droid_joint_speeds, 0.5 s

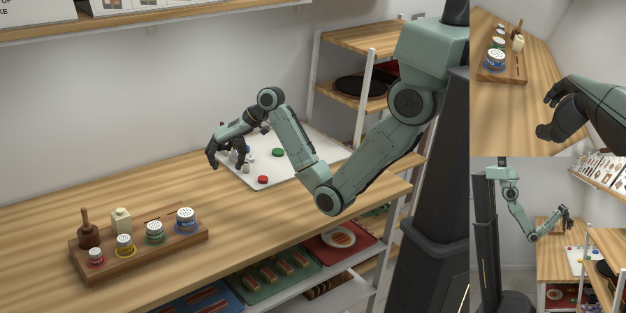R joints -23 20 117 24 -104 -27, 527 291 133, 1 2 -100, 47 88 3, 53, tips 19 20 149, 30 92 150, 9 92 150, -13 49 79. Torso joints 638. Base. Camera -670 796 928, 79 -35 -51, -40 -92 2

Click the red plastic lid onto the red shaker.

[0.50, -0.08, -0.04, 0.23, -0.07, -0.36, 0.54, 0.000, 0.000, 0.000, 0.000, 0.000, 0.000, 0.000, 0.000, 0.000, 0.000, 0.000, 0.000, 0.000, 0.000, 0.000, 0.000]
